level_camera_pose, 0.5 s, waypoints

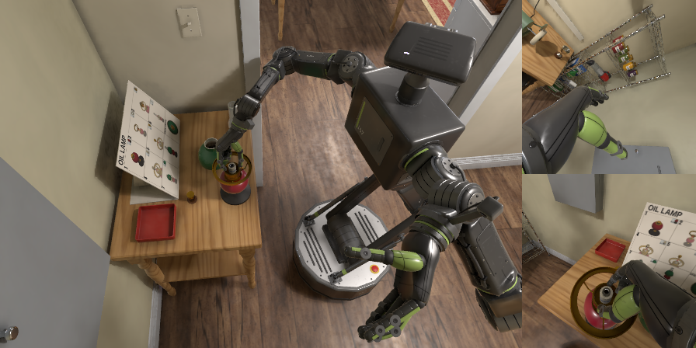R -121 1015 699, 16 87 -46, -97 5 -24, 26, tips 15 17 125, 15 73 125, 7 43 74, -10 41 64, -21 40 59. L 139 516 129, -98 -3 -20, -17 -38 91, 96, tips 15 12 123, 21 -106 124, 4 -106 125, -13 -107 122, -28 -104 102. Base. Camera 1195, -1 84 55, 100 2 0
R470754425516587454403505476026t500500500i500500500m500500500r500500500l500500500 L535629282402497480483462591096t500500500i500500500m500500500r500500500l500500500 B500500500

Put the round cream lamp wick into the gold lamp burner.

R466745426516587454403505476029i500505501m500501499r500500501l500499501 L534629282402497480482462591096
